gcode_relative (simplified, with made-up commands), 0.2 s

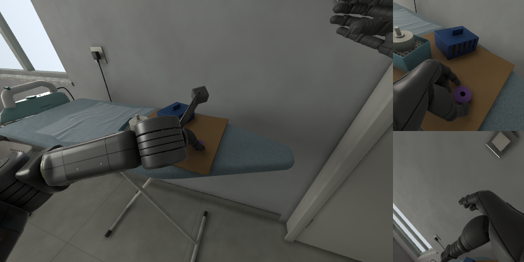R 555 -214 1202, 31 94 11, 88 -33 35, 96, tips 15 -12 123, 21 106 124, 4 106 125, -13 107 122, -28 104 102. L 594 42 907, 45 -50 -74, -74 -67 0, 25, tips 15 -19 124, 15 -74 125, 6 -44 73, -10 -40 65, -21 -39 59. Camera 250 6 1178, 83 8 -55, 8 -100 -3

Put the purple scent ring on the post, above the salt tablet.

T2 G91 G1 X2.0 Y-2.3 Z-3.0 A0.0 B0.0 C0.0 S20.5
T2 M100 (thumb) 0.0 -3.8 -0.5
T2 M100 (index) 0.0 5.3 -0.5
T2 M100 (middle) 0.0 0.0 1.3
T2 M100 (ring) 0.0 1.0 0.0
